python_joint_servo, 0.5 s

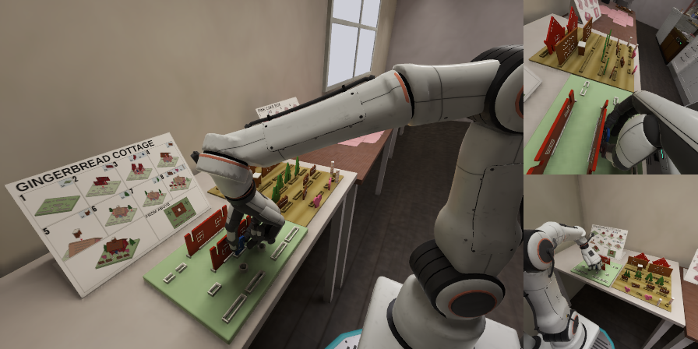R joints -28 -2 111 -51 94 114, 496 125 50, 25 21 -94, -22 -94 -27, 24, tips 21 45 176, 34 92 178, 9 88 176, -14 57 89, -30 56 80. Torso joints 333. Base. Camera 177 470 482, 51 -73 -46, -83 -56 -5
arm.servo_j([-0.484, -0.027, 1.940, -0.892, 1.648, 1.990])
arm.gripper.move(0.024)
arm.move_thumb(0.021, 0.045, 0.176)
arm.move_index(0.034, 0.092, 0.178)
arm.move_middle(0.009, 0.088, 0.176)
arm.move_ring(-0.014, 0.057, 0.089)
arm.move_little(-0.030, 0.056, 0.080)
torso.move(0.333)
base.move(0.000, 0.000, 0.000)

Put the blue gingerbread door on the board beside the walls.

arm.servo_j([-0.560, 0.032, 1.900, -1.052, 1.775, 2.016])
arm.gripper.move(0.009)
arm.move_thumb(0.023, 0.052, 0.174)
arm.move_index(0.033, 0.084, 0.177)
arm.move_middle(0.009, 0.087, 0.176)
arm.move_ring(-0.014, 0.058, 0.082)
arm.move_little(-0.030, 0.058, 0.075)
